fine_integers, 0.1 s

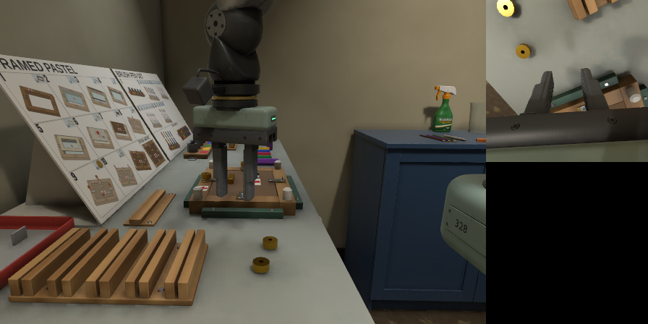R 413 -116 71, 0 0 -100, 93 -36 0, 33. Base. Camera 392 326 219, 2 -97 -23, -100 -2 0
41346,-11558,7059,25916,17727,-63,3253,0,0,0

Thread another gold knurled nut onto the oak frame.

39681,-7094,7090,20850,23478,23,3253,-1,2,0
